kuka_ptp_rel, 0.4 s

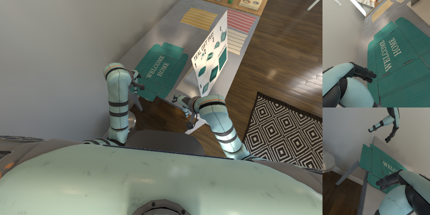R joints 9 18 -35 140 54 -115 47, 296 -64 914, 1 1 -100, 75 66 1, 81, tips 13 -10 103, 18 89 104, 3 90 105. L joints 10 -6 -7 130 32 -123 46, 406 165 928, 0 0 -100, -100 0 0, 81, tips 13 10 103, 18 -89 104, 3 -90 105. Torso joints 296. Base. Head 6 63. Camera 86 2 1400, 39 5 -92, 10 -100 -1

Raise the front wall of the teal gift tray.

R: PTP_REL {A1 -0.33, A2 0.28, A3 0.10, A4 0.44, A5 -0.02, A6 0.18, A7 -0.12}
L: PTP_REL {A1 -0.15, A2 -0.19, A3 -0.40, A4 0.34, A5 -0.31, A6 -0.22, A7 0.15}
